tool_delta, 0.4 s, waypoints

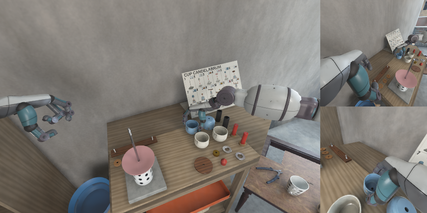R 127 594 600, -28 93 -26, -69 0 73, 70, tips 21 12 153, 33 102 155, 9 102 155. L -351 306 341, 41 91 -8, -20 1 -98, 29, tips 24 -24 133, 24 -92 135, 9 -54 93. Camera 652, -6 59 80, 100 10 0

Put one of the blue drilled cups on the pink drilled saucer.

R500499499500500500480t501515499i499492499m500492498 L500499501500500499501t500500500i500500500m500500500
